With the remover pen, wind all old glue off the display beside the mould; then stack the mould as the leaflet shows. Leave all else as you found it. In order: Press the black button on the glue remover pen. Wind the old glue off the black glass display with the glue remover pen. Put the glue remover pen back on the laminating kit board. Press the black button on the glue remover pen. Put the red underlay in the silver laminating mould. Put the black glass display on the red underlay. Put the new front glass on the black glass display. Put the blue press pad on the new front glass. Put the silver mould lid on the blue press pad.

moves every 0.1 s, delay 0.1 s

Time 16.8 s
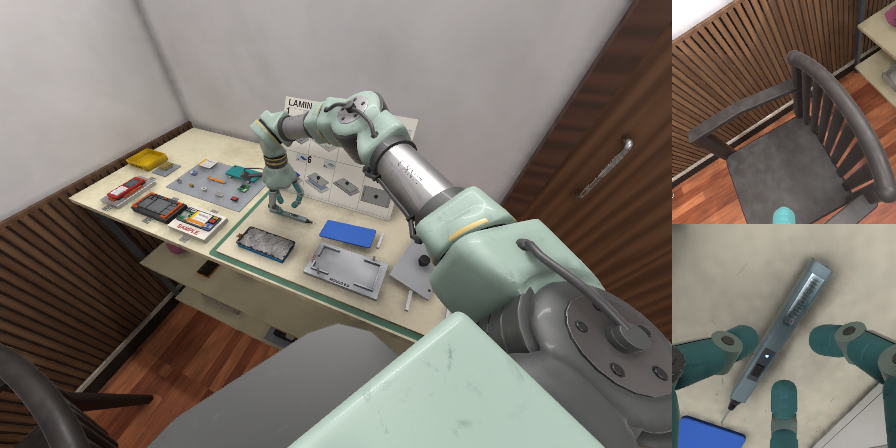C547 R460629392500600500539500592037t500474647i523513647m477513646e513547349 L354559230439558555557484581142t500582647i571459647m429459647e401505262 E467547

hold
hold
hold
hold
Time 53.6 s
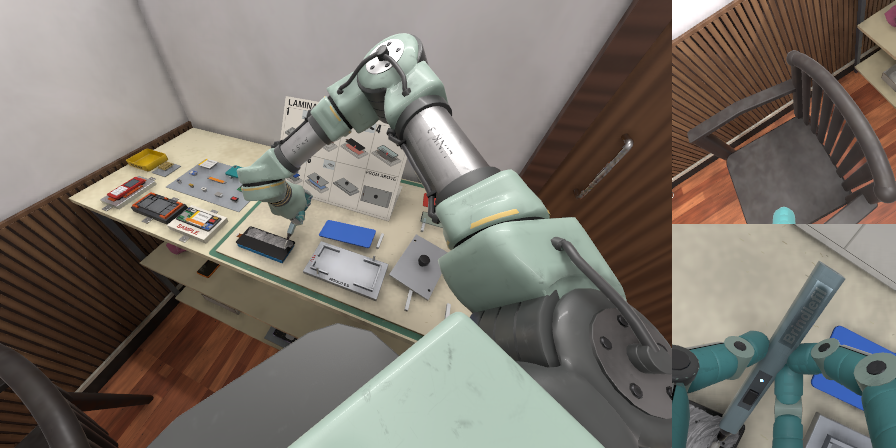C547 R474619377516583554593505464009t500481646i506507643m494507643e522529350 L354559230439558555557484581142t500582647i571459647m429459647e402506263 E467547

R495498502
R495498502
R495498502
R495499502
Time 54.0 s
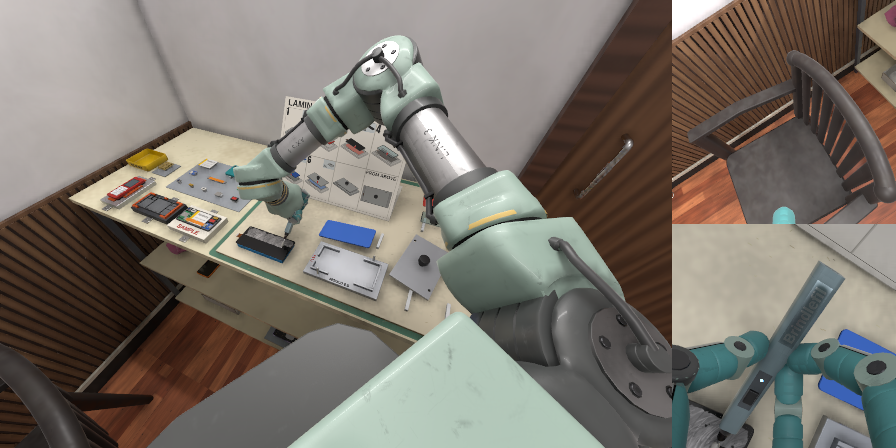C547 R472619377516583554593505464009t500481646i506507643m494507643e521530349 L354559230439558555557484581142t500582647i571459647m429459647e402506263 E467547

R495499502
R495499502
R495498501
R495498502
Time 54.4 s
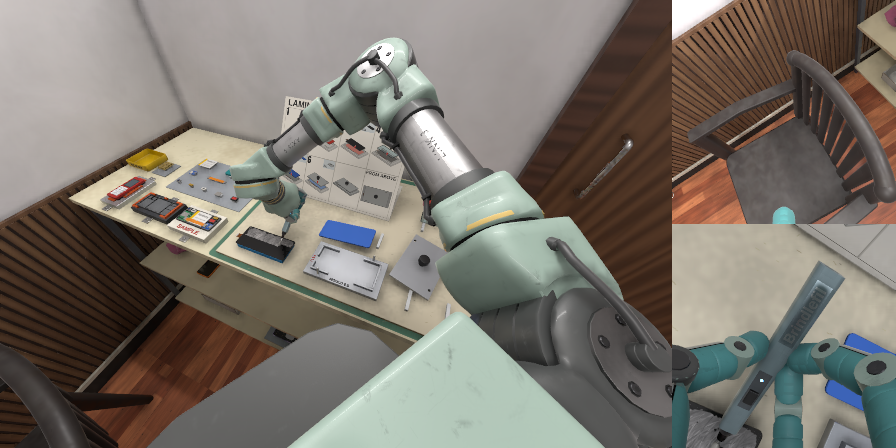C547 R470619378516583554593505464009t500481646i506507643m494507643e519530349 L354559230439558555557484581142t500582647i571459647m429459647e402506263 E467547

R495498502
R495499502
R495499501
R495499501
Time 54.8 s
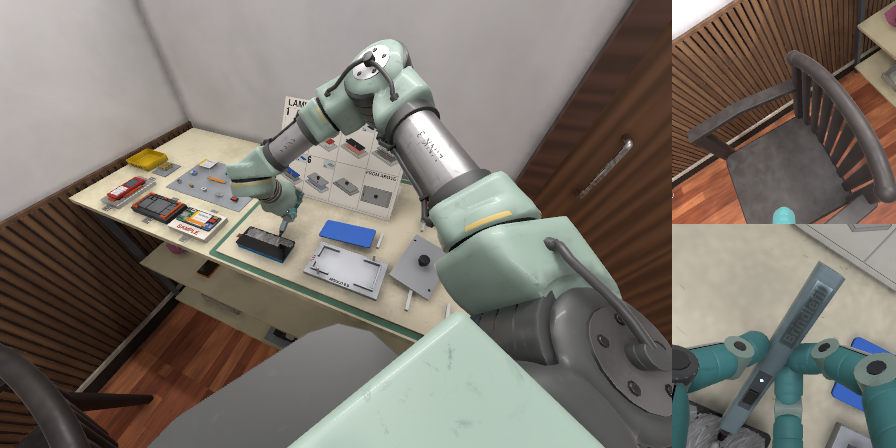C547 R468619379516583554593505464009t500481646i506507643m494507643e518531349 L354559230439558555557484581142t500582647i571459647m429459647e402505263 E467547

R495499501
R495498502
R495498502
R495498502
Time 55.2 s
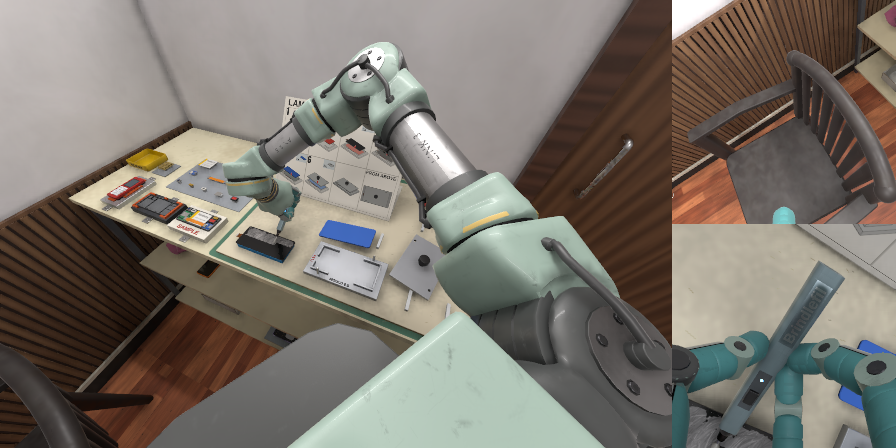C547 R466619380516583554593505464009t500481646i506507643m494507643e516531348 L354559230439558555557484581142t500582647i571459647m429459647e402505263 E467547

R495499502
R495499502
R495498502
R495498502
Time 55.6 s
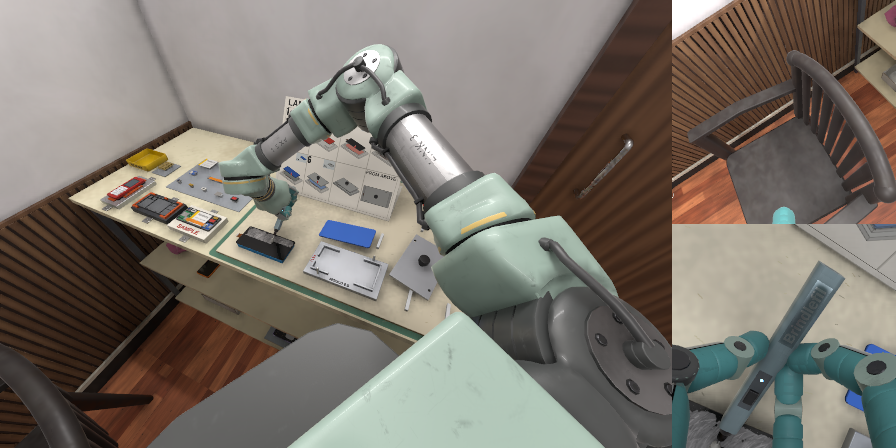C547 R464619381516583554593505464009t500481646i506507643m494507643e515532348 L354559230439558555557484581142t500582647i571459647m429459647e402505263 E467547

R495498502
R495499502
R495499501
R495499502
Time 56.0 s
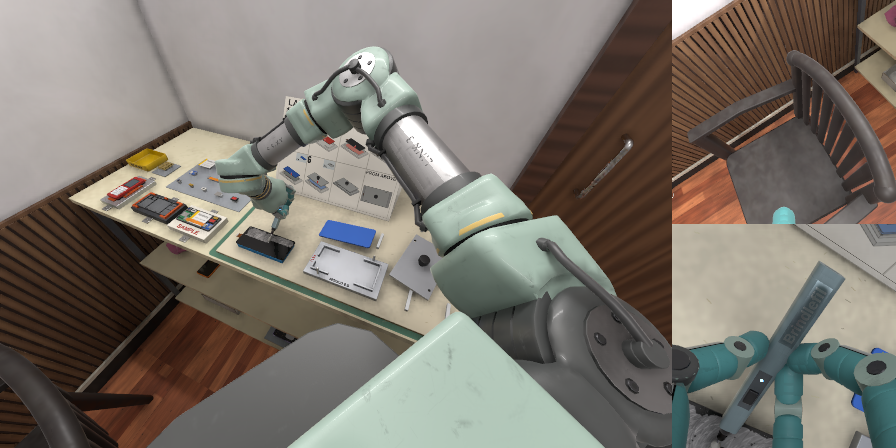C547 R462619382516583554593505464009t500481646i506507643m494507643e513533347 L354559230439558555557484581142t500582647i571459647m429459647e402505263 E467547

R496499502
R496499502
R495498502
R495498502
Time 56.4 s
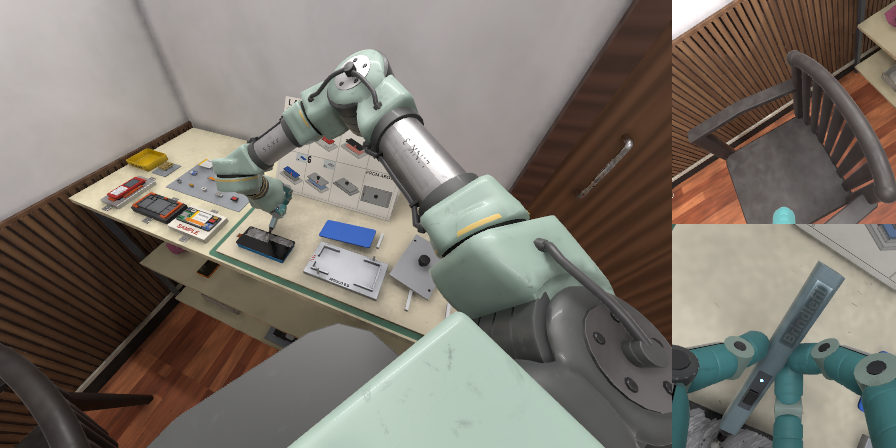C547 R461619382516583554593505464009t500481646i506507643m494507643e511533347 L354559230439558555557484581142t500582647i571459647m429459647e402505263 E467547

R495498502
R495499501
R495499502
R495499502
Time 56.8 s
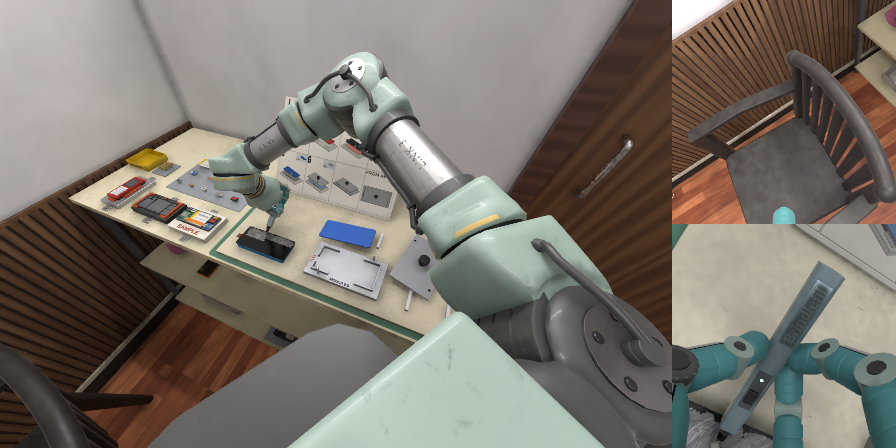C547 R459619383516583554593505464009t500481646i506507643m494507643e510534346 L354559230439558555557484581142t500582647i571459647m429459647e402505263 E467547

R495498502
R495498502
R495498501
R495498502
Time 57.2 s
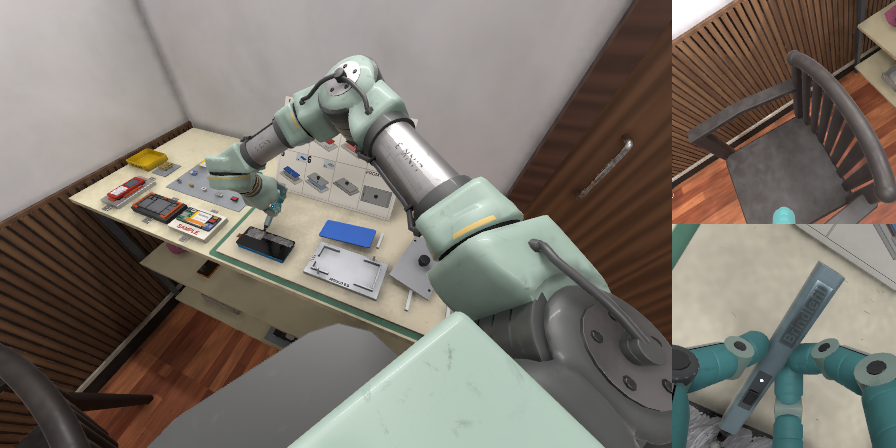C547 R456619384516583554593505464009t500481646i506507643m494507643e508535346 L354559230439558555557484581142t500582647i571459647m429459647e402505263 E467547

R496498502
R496499502i492493494m507490494
R496499502
R495499502i492492494m508492494
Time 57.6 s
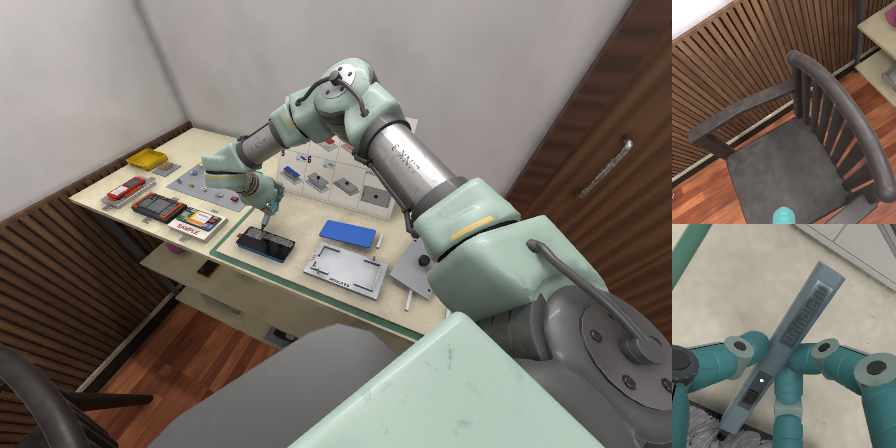C547 R455619385516583554593505464009t500481646i506507643m494507644e507536345 L354559230439558555557484581142t500582647i571459647m429459647e402505263 E467547

R495499501
R495499501
R495498502
R496498502
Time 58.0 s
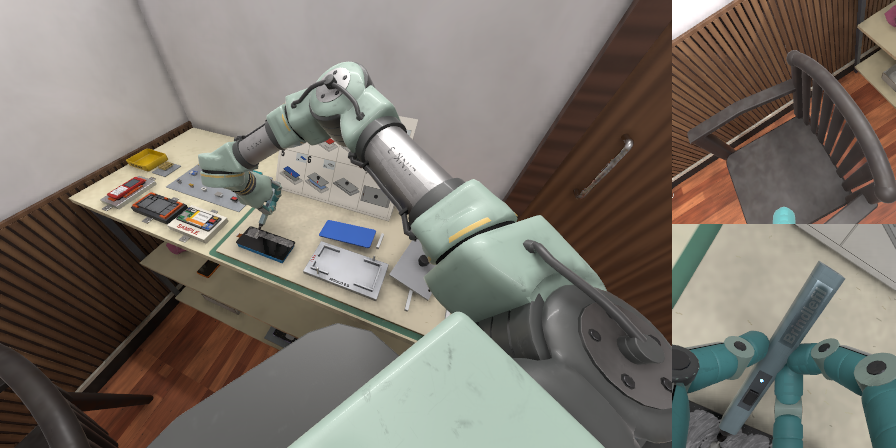C547 R453619386516583554593505464009t500481646i506507643m494507643e505536345 L354559230439558555557484581142t500582647i571459647m429459647e402505263 E467547

R496498502
R496499502
R495499502
R495498502
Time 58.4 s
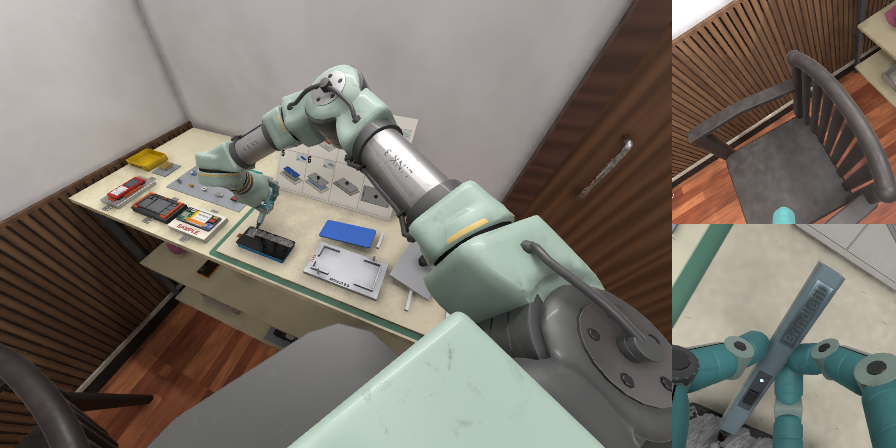C547 R451619387516583554593505464009t500481646i506507643m494507643e503537344 L354559230439558555557484581142t500582647i571459647m429459647e402505263 E467547

R495498502
R495498502
R496499502
R496499501
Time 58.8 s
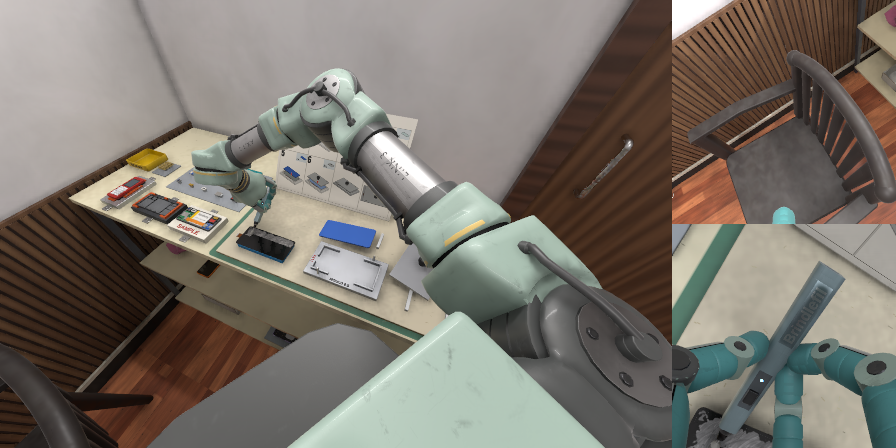C547 R449619388516583554593505464009t500481646i506507643m494507643e501538343 L354559230439558555557484581142t500582647i571459647m429459647e402505263 E467547

R496499502
R495498502
R495498502
R495498502
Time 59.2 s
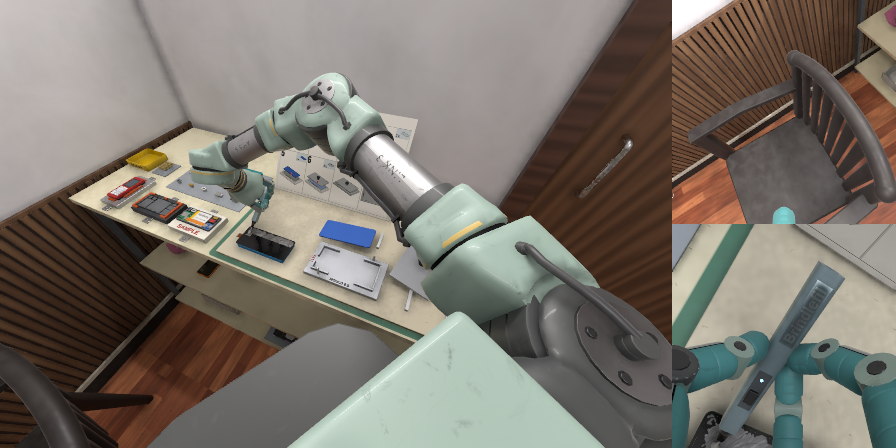C547 R447619388516583554593505464009t500481646i506507643m494507643e499539342 L354559230439558555557484581142t500582647i571459647m429459647e402505263 E467547

R496499502
R496499502
R496499502
R499498505
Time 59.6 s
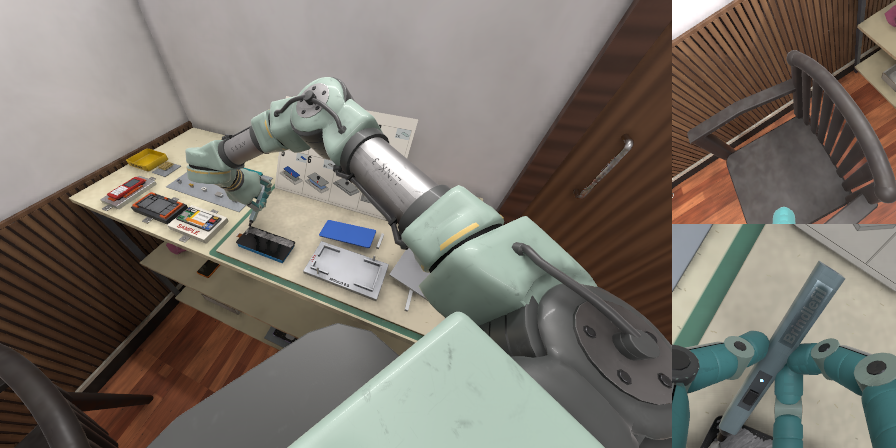C547 R445619389516583554593505464009t500481646i506507643m494507643e498540342 L354559230439558555557484581142t500582647i571459647m429459647e402505263 E467547

R503498509
R505498508
hold
hold
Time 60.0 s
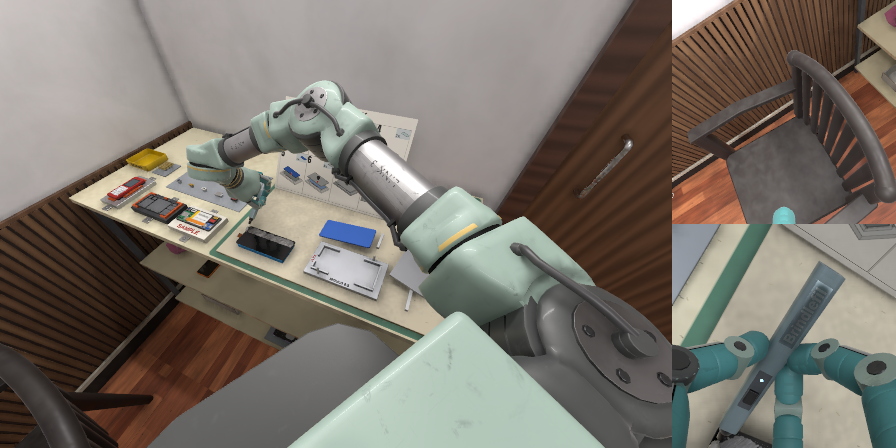C547 R445619392516583554593505464009t500481646i506507643m494507643e498541342 L354559230439558555557484581142t500582647i571459647m429459647e402505263 E467547

hold
hold
hold
hold
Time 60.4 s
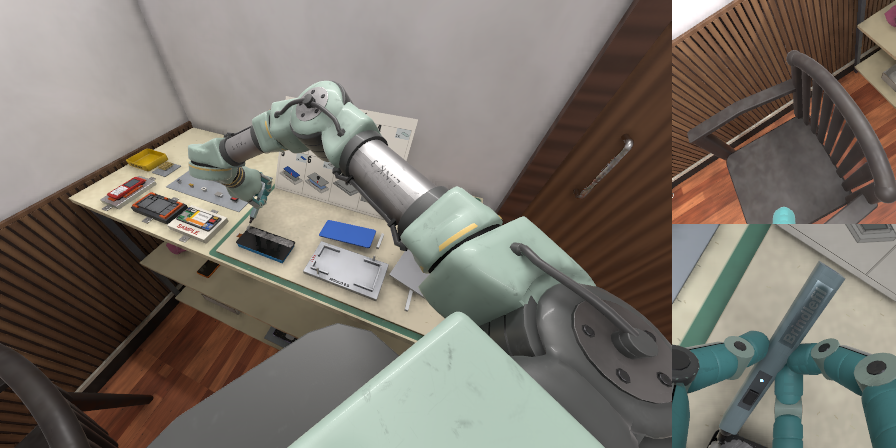C547 R445619392516583554593505464009t500481646i506507643m494507643e498541342 L354559230439558555557484581142t500582647i571459647m429459647e402505263 E467547

hold
hold
hold
hold
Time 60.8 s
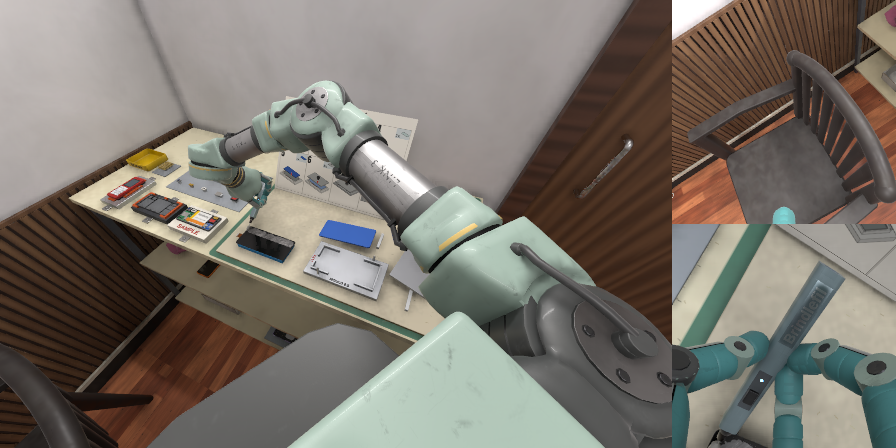C547 R445619392516583554593505464009t500481646i506507643m494507643e498541342 L354559230439558555557484581142t500582647i571459647m429459647e402505263 E467547

R503499499
R505499498
R507499497
R508498497
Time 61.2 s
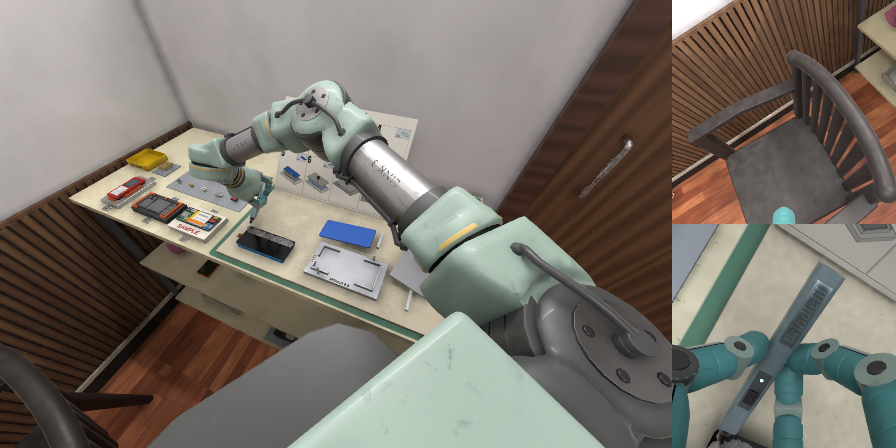C547 R446619392516583554593505464009t500481646i506507643m494507643e499541342 L354559230439558555557484581142t500582647i571459647m429459647e402505263 E467547

R508498497
R508498497
R507499497
R507499496
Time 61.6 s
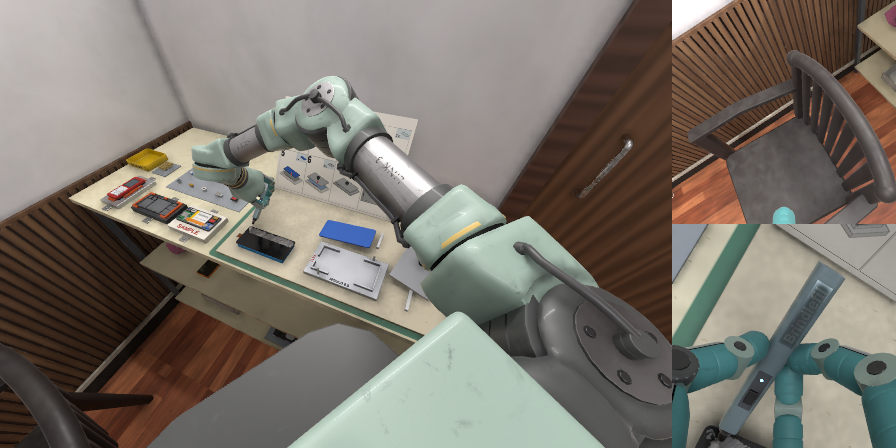C547 R448619391516583554593505464009t500481646i506507643m494507643e501540343 L354559230439558555557484581142t500582647i571459647m429459647e402505263 E467547

R507498496
R508498497
R508498497
R508499497
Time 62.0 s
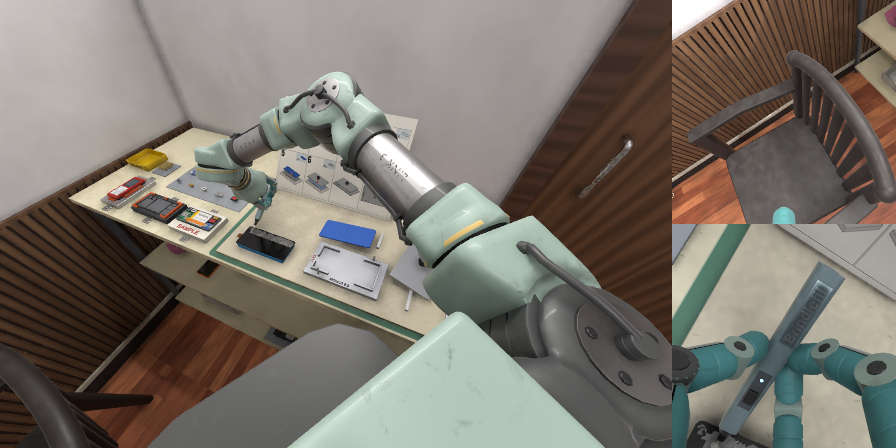C547 R450619390516583554593506464009t500481646i506507643m494507643e503538344 L354559230439558555557484581142t500582647i571459647m429459647e402505263 E467547

R507499496
R507499496
R507498497
R507498497
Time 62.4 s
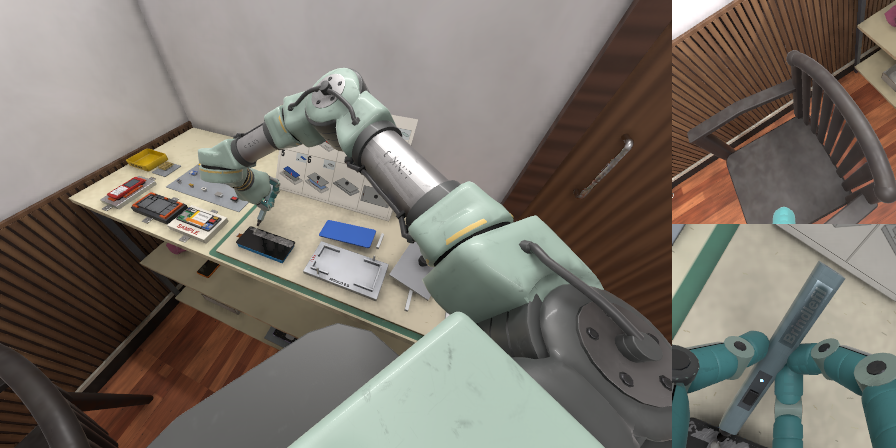C547 R452619389516583554593505464009t500481646i506507643m494507643e504538345 L354559230439558555557484581142t500582647i571459647m429459647e402505263 E467547

R507498497
R507499496
R507498497
R507498497
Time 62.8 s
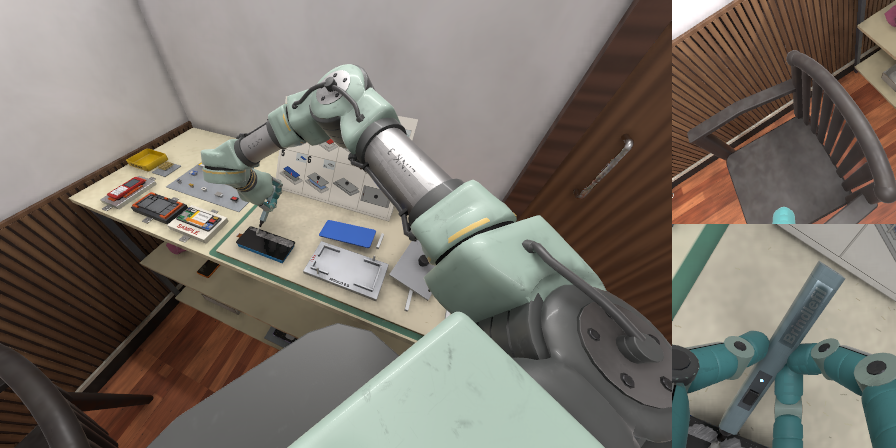C547 R454619388516583554593505464009t500481646i506507643m494507643e506537345 L354559230439558555557484581142t500582647i571459647m429459647e402505263 E467547

R507498497
R508499497
R508499496
R508499496
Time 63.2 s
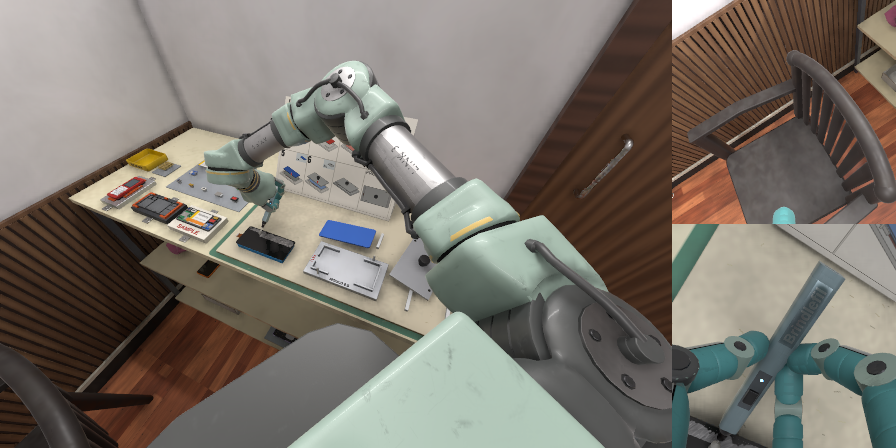C547 R456619388516583554593505464009t500481646i506507643m494507643e508536346 L354559230439558555557484581142t500582647i571459647m429459647e402505263 E467547

R507498496
R507498497
R507498497
R507499497
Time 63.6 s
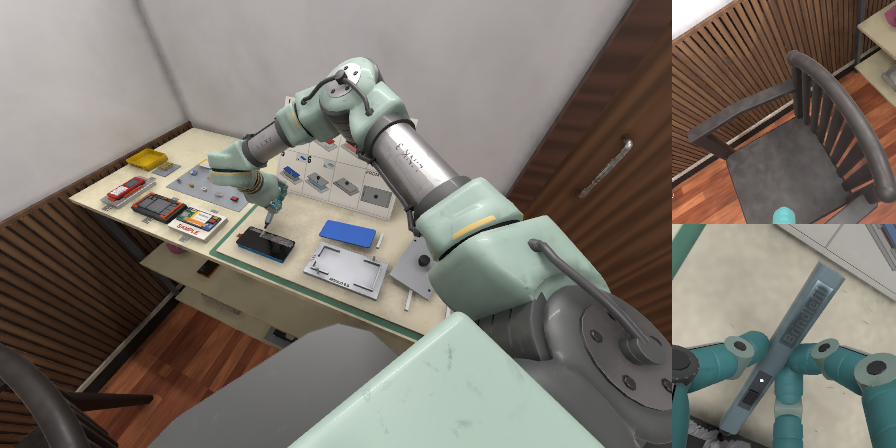C547 R458619387516583554593505464009t500481646i506507643m494507643e510535347 L354559230439558555557484581142t500582647i571459647m429459647e402505263 E467547

R507499496
R507499497
R507498497
R507498497
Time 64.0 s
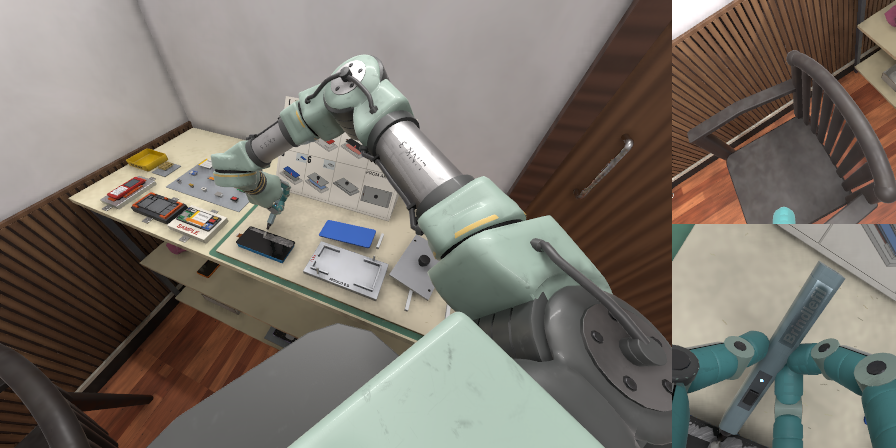C547 R460619386516583554593506464009t500481646i506507643m494507643e511534347 L354559230439558555557484581142t500582647i571459647m429459647e402505263 E467547

R507498496
R507499496
R507499496
R508499497
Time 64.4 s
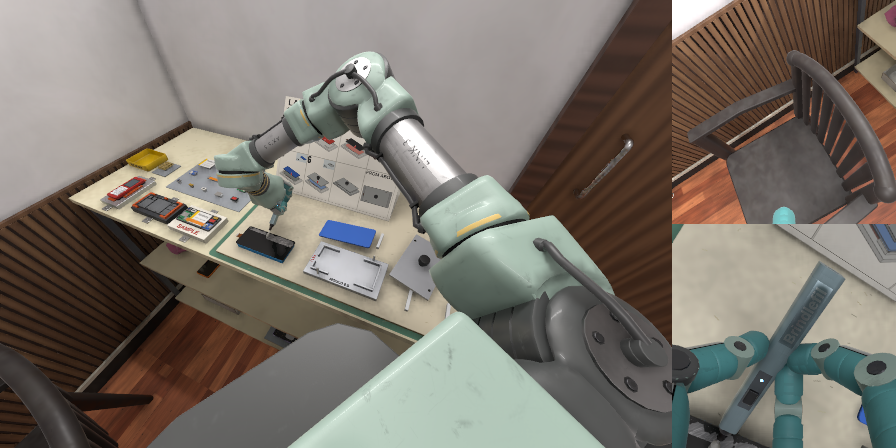C547 R461619385516583554593506464009t500481646i506507643m494507643e513534348 L354559230439558555557484581142t500582647i571459647m429459647e402505263 E467547

R508498497
R508498497
R507498497
R507499497
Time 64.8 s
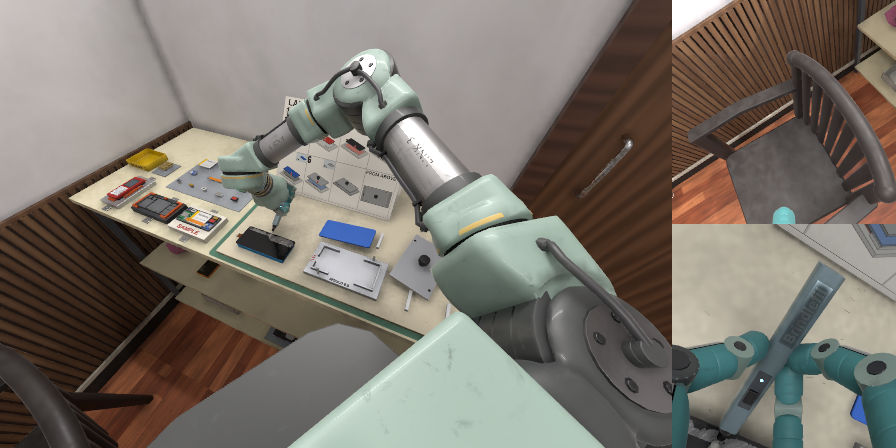C547 R464619384516583554593506464009t500481646i506507643m494507643e515533348 L354559230439558555557484581142t500582647i571459647m429459647e402505263 E467547

R507499496
R507499496
R507498496
R507498497
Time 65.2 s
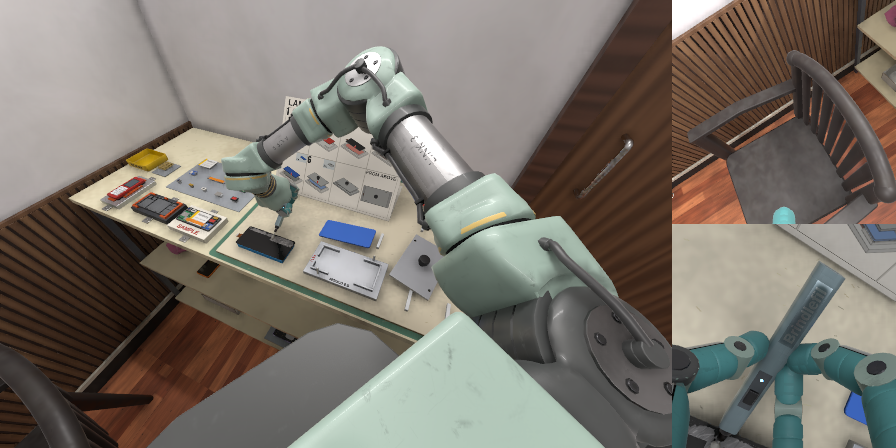C547 R466619383516583554593505464009t500481646i506507643m494507643e516532348 L354559230439558555557484581142t500582647i571459647m429459647e402505263 E467547

R507498497
R507499497
R506499496
R506499497
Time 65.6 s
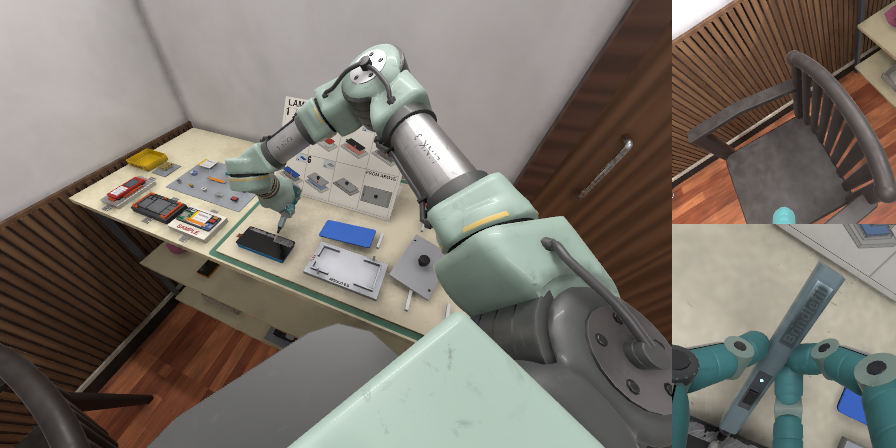C547 R468619382516583554593505464009t500481646i506507643m494507643e518532349 L354559230439558555557484581142t500582647i571459647m429459647e402505263 E467547

R506498497
R507498497
R507498496
R508499496
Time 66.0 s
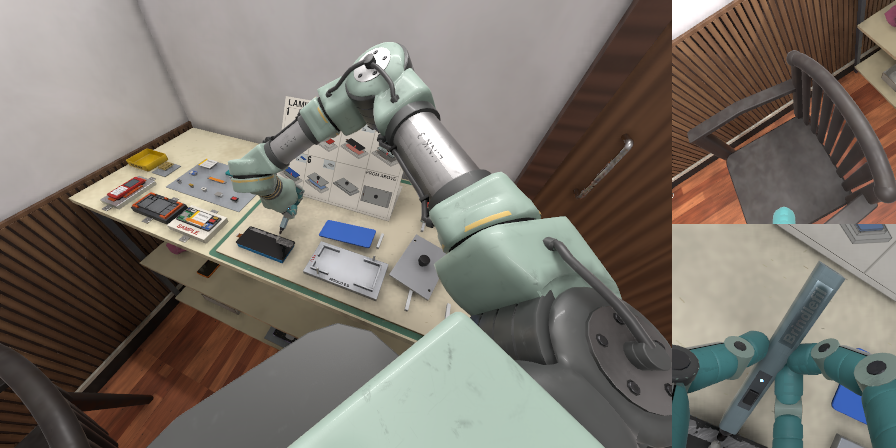C547 R469619382516583554593505464009t500481646i506507643m494507643e519531349 L354559230439558555557484581142t500582647i571459647m429459647e402505263 E467547

R507499496
R507499497
R507498497
R507498497
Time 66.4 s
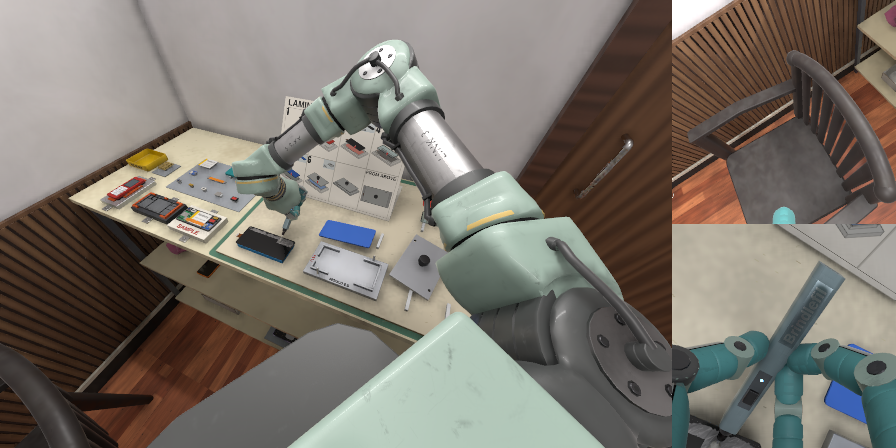C547 R471619381516583554593506464009t500481646i506507643m494507643e521531350 L354559230439558555557484581142t500582647i571459647m429459647e402505263 E467547

R507499496
R507499497
R507499497
R507498497
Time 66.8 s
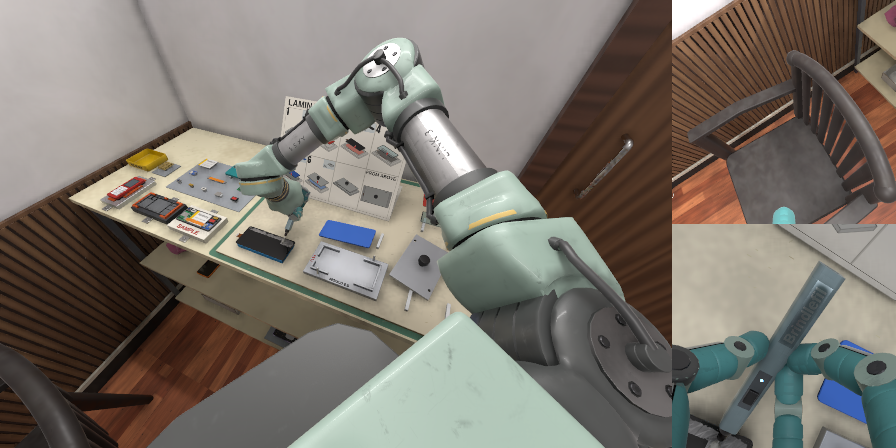C547 R473619380516583554593505464009t500481646i506507643m494507643e523530350 L354559230439558555557484581142t500582647i571459647m429459647e402506263 E467547

R507498496
R507498496
R507499496
R507499497
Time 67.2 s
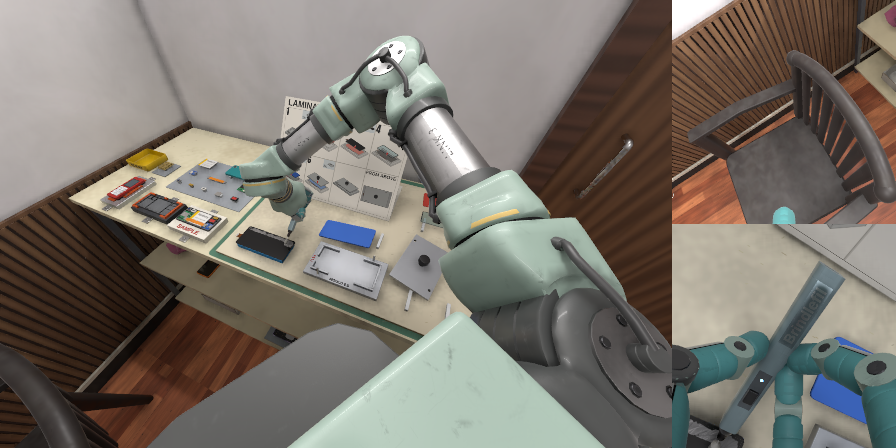C547 R475619379516583554593506464009t500481646i506507643m494507643e524530350 L354559230439558555557484581142t500582647i571459647m429459647e402506263 E467547

R507499497
R507498497
R507498496
R506498496
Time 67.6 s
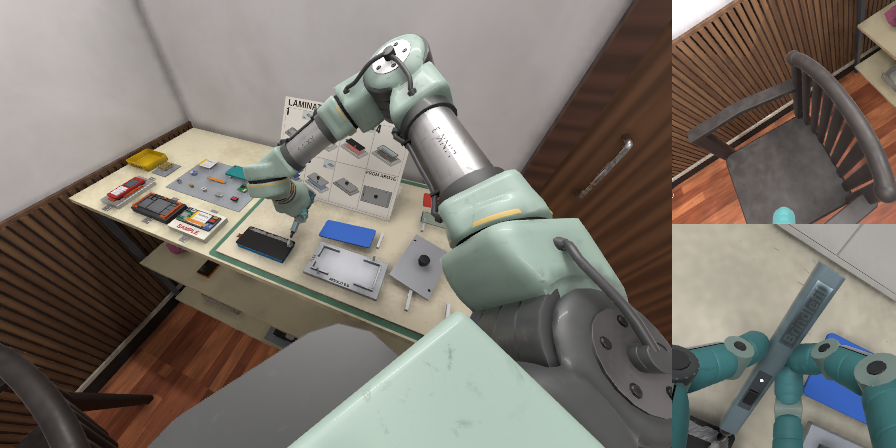C547 R477619378516583554593506464009t500481646i506507643m494507643e526529350 L354559230439558555557484581142t500582647i571459647m429459647e402506263 E467547

R506499496
R506499498
R507499502
R508498507
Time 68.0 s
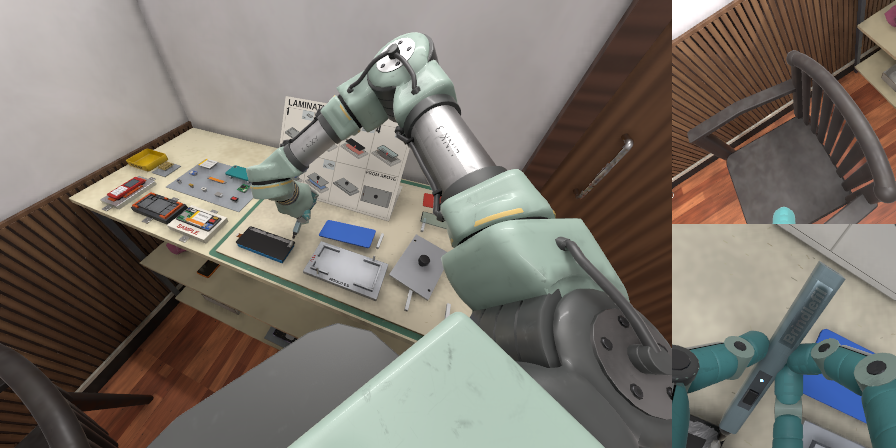C547 R479619378516583554593506464009t500481646i506507643m494507643e527529351 L354559230439558555557484581142t500582647i571459647m429459647e401506263 E467547

R506498507
R504499505
hold
hold
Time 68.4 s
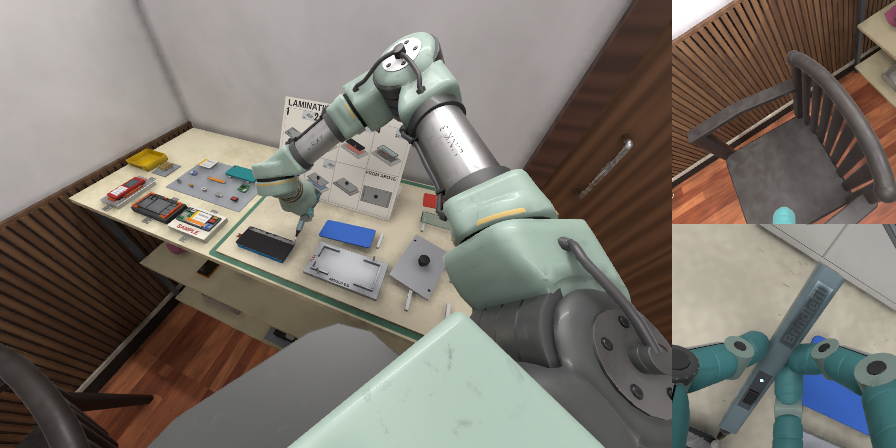C547 R481619380516583554593505464009t500481646i506507643m494507643e529529351 L354559230439558555557484581142t500582647i571459647m429459647e401506263 E467547

hold
hold
hold
hold
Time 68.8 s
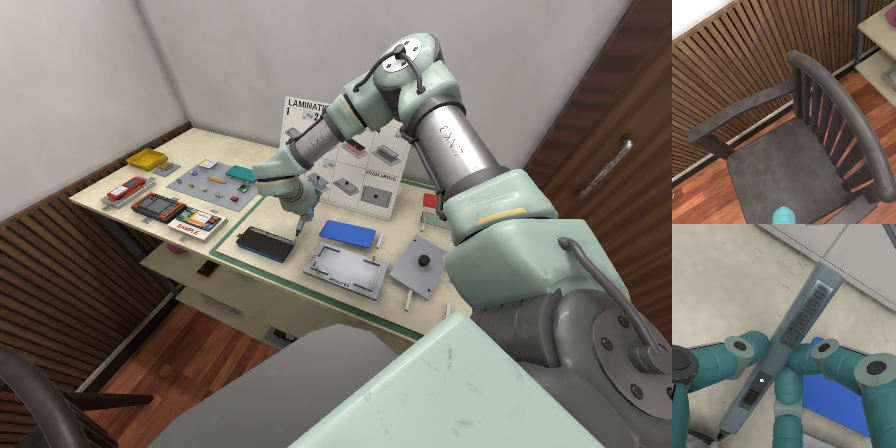C547 R481619380516583554593505464009t500481646i506507643m494507643e529529351 L354559230439558555557484581142t500582647i571459647m429459647e402506263 E467547

hold
hold
hold
hold
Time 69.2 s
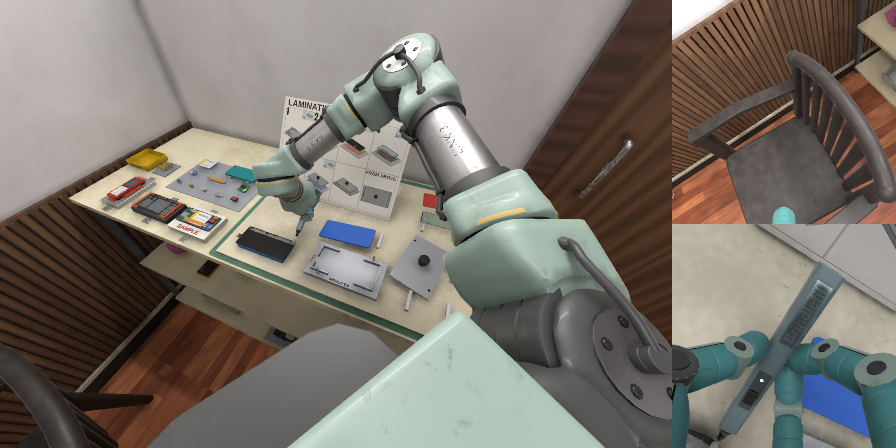C547 R481619380516583554593505464009t500481646i506507643m494507643e529529351 L354559230439558555557484581142t500582647i571459647m429459647e401506263 E467547

R499498500
R497498501
R495498501
R494499502
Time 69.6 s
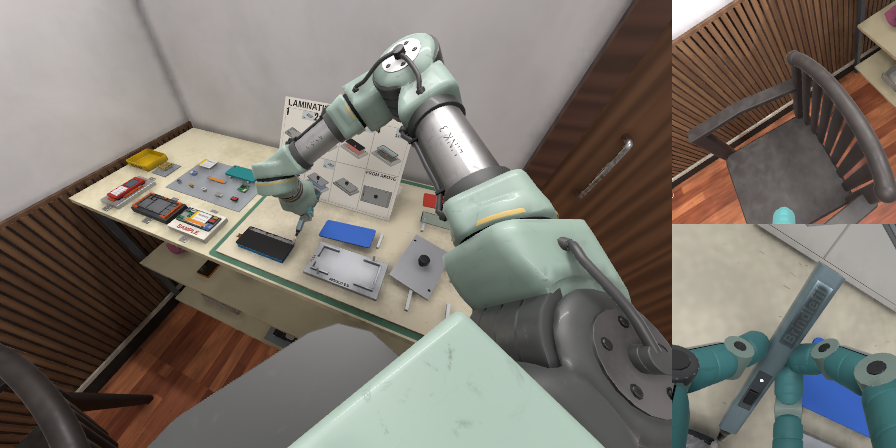C547 R480619380516583554593505464009t500481646i506507643m494507643e528529351 L354559230439558555557484581142t500582647i571459647m429459647e401506263 E467547

R494499502
R494499502
R495498502
R495498502
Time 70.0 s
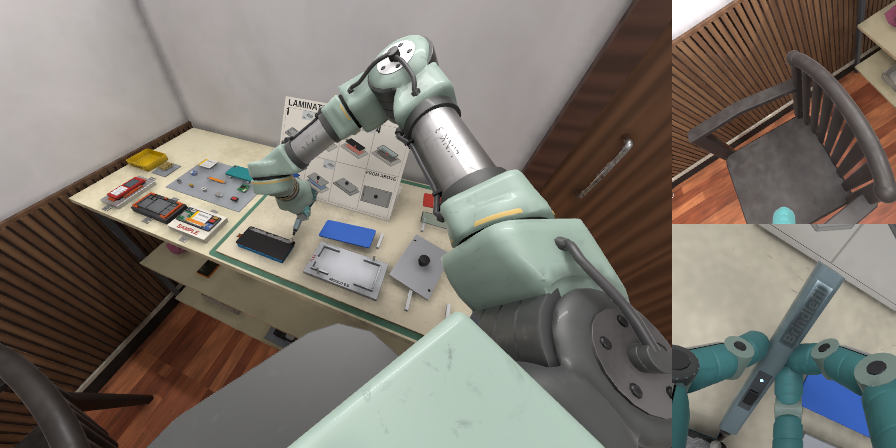C547 R478619381516583554593505464009t500481646i506507643m494507643e526530351 L354559230439558555557484581142t500582647i571459647m429459647e402506263 E467547

R495498501
R494498501
R494498502
R494498502m508491494
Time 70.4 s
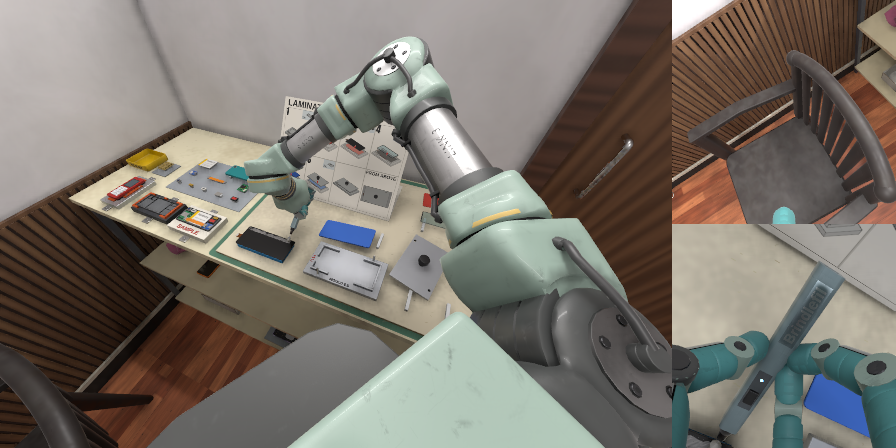C547 R476619382516583554593505464009t500481646i506507643m494507643e525530350 L354559230439558555557484581142t500582647i571459647m429459647e401506263 E467547

R495499502
R495499502
R495499502
R495498502
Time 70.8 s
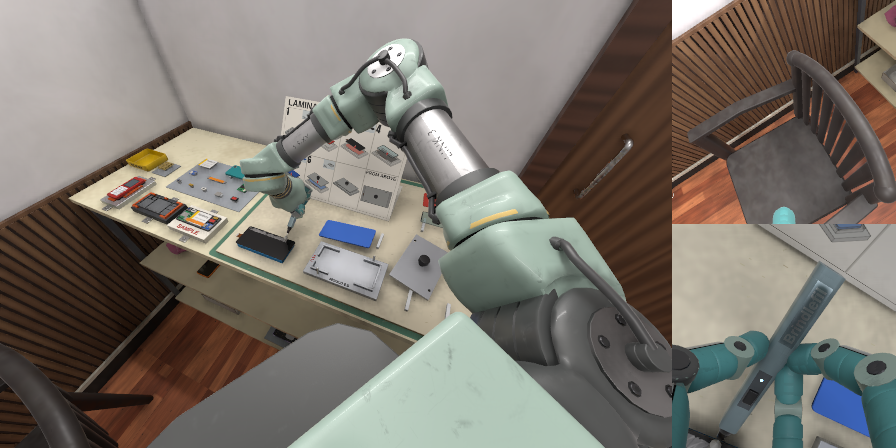C547 R474619383516583554593505464009t500481646i506507643m494507643e523531350 L354559230439558555557484581142t500582647i571459647m429459647e402506263 E467547

R495498502
R495498502
R495499501
R495499501
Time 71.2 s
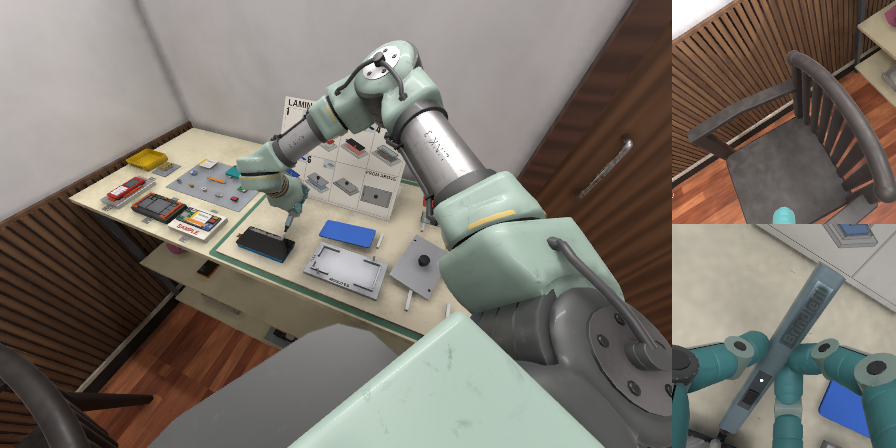C547 R472619384516583554593505464009t500481646i506507643m494507644e521531350 L354559230439558555557484581142t500582647i571459647m429459647e402505263 E467547

R495499502
R494499502
R494498502
R494498502
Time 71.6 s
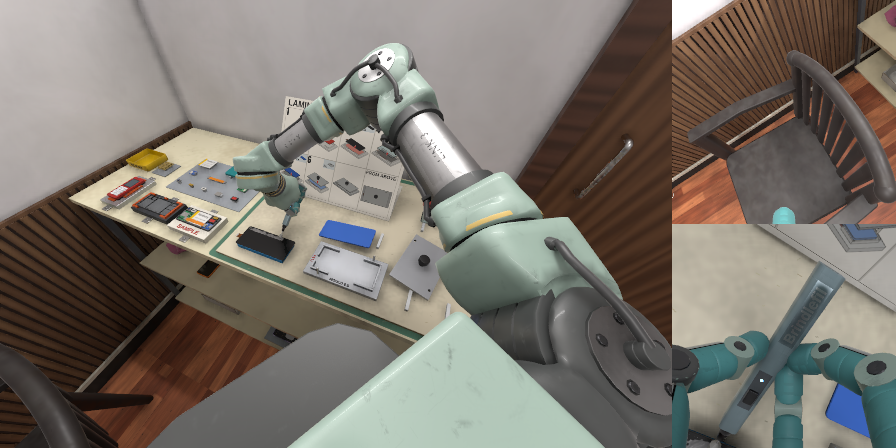C547 R470619384516583554593505464009t500481646i506507643m494507643e520532349 L354559230439558555557484581142t500582647i571459647m429459647e402505263 E467547

R495498502
R495499502
R495498502
R495498502
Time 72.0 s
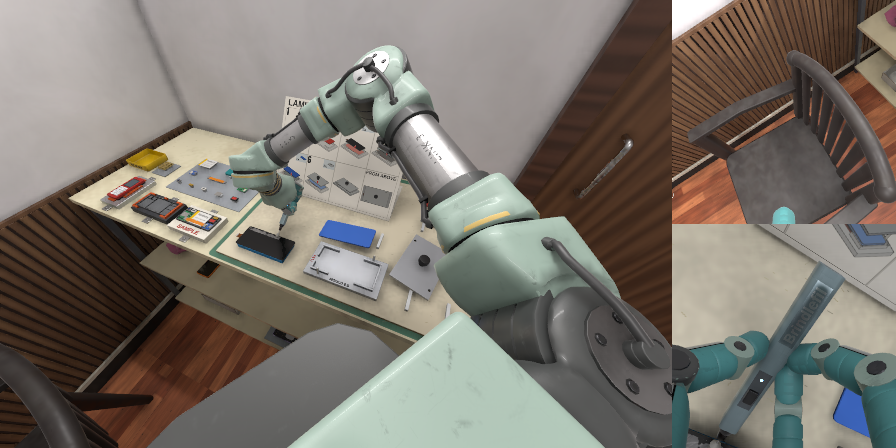C547 R468619385516583554593505464009t500481646i506507643m494507643e518533349 L354559230439558555557484581142t500582647i571459647m429459647e402505263 E467547

R495498502
R495499502
R494499502
R494499501
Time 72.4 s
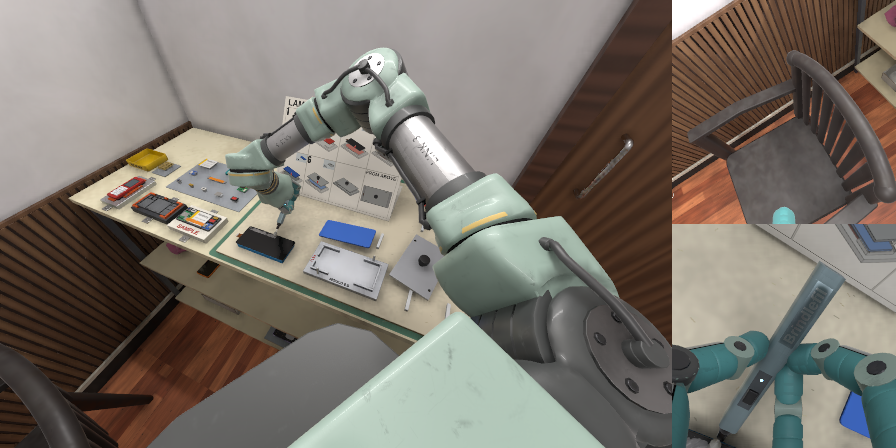C547 R466619386516583554593505464009t500481646i506507643m494507643e516533349 L354559230439558555557484581142t500582647i571459647m429459647e402505263 E467547

R495499502
R495498502
R495498502
R495498502
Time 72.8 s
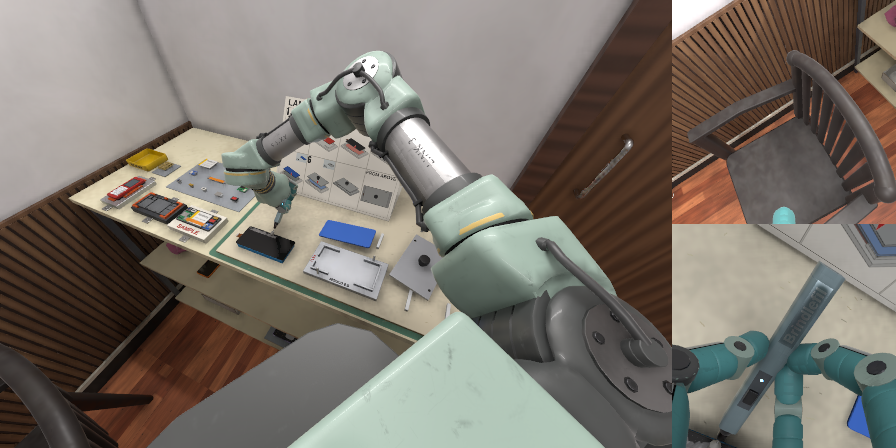C547 R463619387516583554593505464009t500481646i506507643m494507643e514534348 L354559230439558555557484581142t500582647i571459647m429459647e402505263 E467547

R495499502
R495499501
R495498502
R495498502
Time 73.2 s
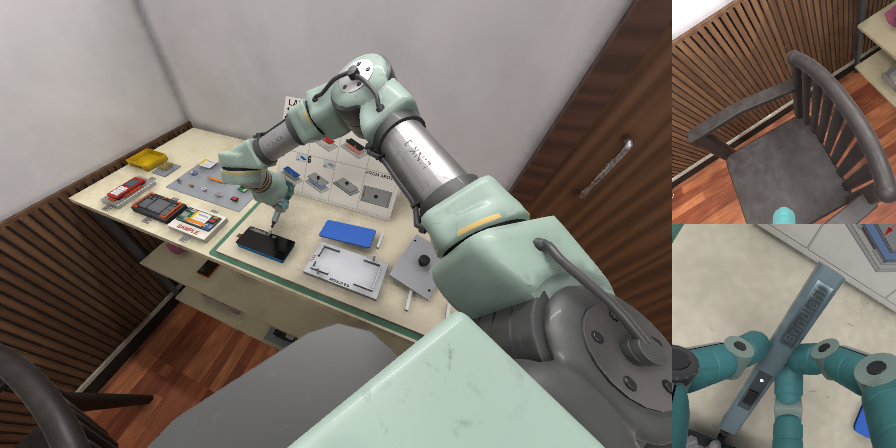C547 R461619388516583554593505464009t500481646i506507643m494507643e513535348 L354559230439558555557484581142t500582647i571459647m429459647e402505263 E467547

R495498502
R495499502
R495499502
R494499502
